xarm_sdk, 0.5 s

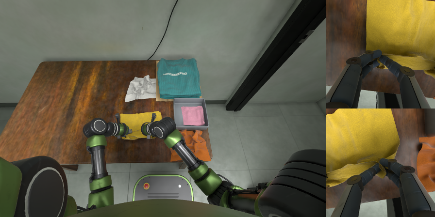R 395 63 65, 22 -1 -98, -13 -99 -2, 0, tips 0 -6 147, 12 6 148, -12 6 148. L 393 213 64, 22 0 -97, 12 -99 3, 0, tips 0 6 147, 12 -6 148, -12 -7 148. Base. Head 0 60. Camera 98 1 859, 50 0 -87, 0 -100 0
right.set_servo_cartesian([394.8, 62.6, 65.1, -178.7, -12.5, -7.8])
right.set_gripper_position(0)
right.move_thumb(0.0, -5.7, 147.0)
right.move_index(11.5, 6.3, 147.5)
right.move_middle(-11.5, 6.4, 147.7)
left.set_servo_cartesian([393.5, 212.8, 64.4, 178.4, -12.8, 7.4])
left.set_gripper_position(0)
left.move_thumb(0.0, 6.1, 147.1)
left.move_index(11.5, -6.2, 147.6)
left.move_middle(-11.5, -6.8, 148.2)
base.move(0.0, 0.0, 0.0)
head.move(0.0, 60.1)

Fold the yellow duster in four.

right.set_servo_cartesian([382.5, 61.7, 57.3, -179.0, -12.1, -7.6])
right.move_thumb(0.0, 9.1, 140.0)
right.move_index(11.5, -4.6, 142.6)
right.move_middle(-11.5, -4.8, 142.8)
left.set_servo_cartesian([381.6, 213.0, 57.6, 178.8, -12.3, 7.2])
left.move_thumb(0.0, -9.5, 139.5)
left.move_index(11.5, 4.3, 143.2)
left.move_middle(-11.5, 5.3, 142.7)
base.move(0.0, -0.2, 0.0)
head.move(0.1, 60.1)
